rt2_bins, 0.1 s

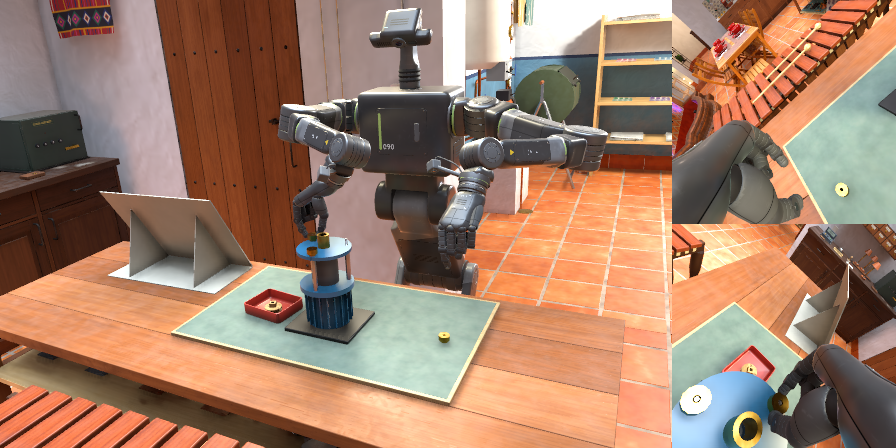R 537 -42 1070, 0 0 -100, 7 -100 0, 9, tips 15 30 124, 15 64 125, 6 45 62, -10 42 56, -22 41 51. L 539 298 1052, 0 0 -100, -99 13 0, 21, tips 15 -22 124, 15 -72 125, 6 -44 74, -10 -40 66, -21 -39 59. Base. Camera 1573 611 1519, -82 -47 -33, -47 88 -7

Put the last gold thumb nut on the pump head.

0 128 128 128 128 128 140 231 128 126 128 128 131 128 128 128 128 128 128 128 128 128 128 129 125 110 128 128 133 200 128 128 128 128 128 128 128 128 128 128 128 128 128 128 128 128 128 128
